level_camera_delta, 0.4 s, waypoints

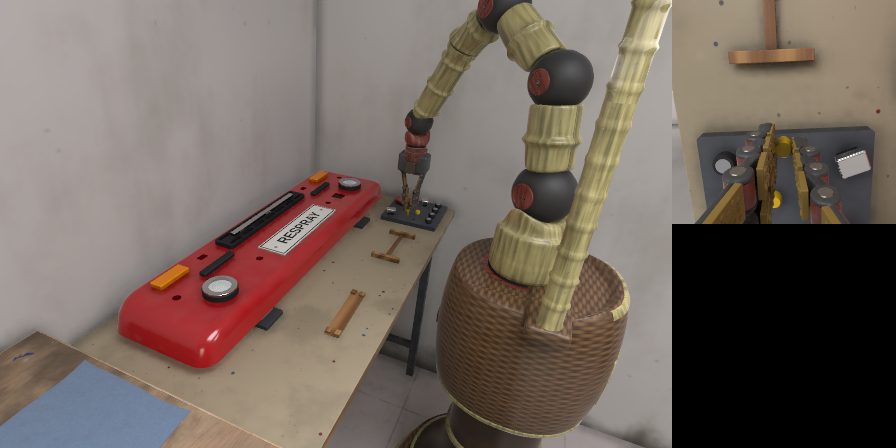R 260 597 1308, 0 100 0, -90 0 43, 13. Base. Camera 1471, 2 46 89, 100 -3 0

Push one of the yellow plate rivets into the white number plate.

R391463408499500500487 B500500500
